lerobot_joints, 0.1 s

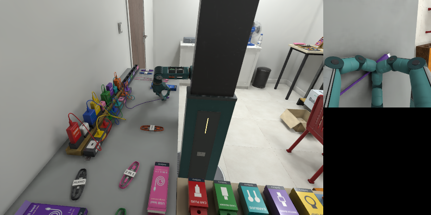R joints -94 -3 91 -33 -78 -153, 155 245 3, 25 -40 -88, -51 -83 24, 1, tips 0 -10 136, 5 3 134, -9 5 136. Torso joints 822. Base. Camera -902 167 580, 85 8 -53, 11 -99 1
{"j1.pos": -93.5, "j2.pos": -2.5, "j3.pos": 91.4, "j4.pos": -32.7, "j5.pos": -78.1, "j6.pos": -152.6, "grip.pos": 1, "thumb_x.pos": 0.0, "thumb_y.pos": -10.0, "thumb_z.pos": 136.2, "index_x.pos": 5.4, "index_y.pos": 3.1, "index_z.pos": 134.1, "middle_x.pos": -9.0, "middle_y.pos": 5.2, "middle_z.pos": 136.4, "t1.pos": 821.5, "forward.pos": 0.0, "left.pos": 0.0, "turn_left.pos": 0.0}

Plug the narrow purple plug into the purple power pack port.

{"j1.pos": -93.5, "j2.pos": -2.5, "j3.pos": 90.8, "j4.pos": -33.2, "j5.pos": -77.8, "j6.pos": -152.3, "grip.pos": 0, "thumb_x.pos": 0.0, "thumb_y.pos": -3.8, "thumb_z.pos": 131.4, "index_x.pos": -0.9, "index_y.pos": -0.5, "index_z.pos": 129.4, "middle_x.pos": -0.8, "middle_y.pos": 0.6, "middle_z.pos": 129.6, "t1.pos": 821.3, "forward.pos": 0.0, "left.pos": 0.0, "turn_left.pos": 0.0}
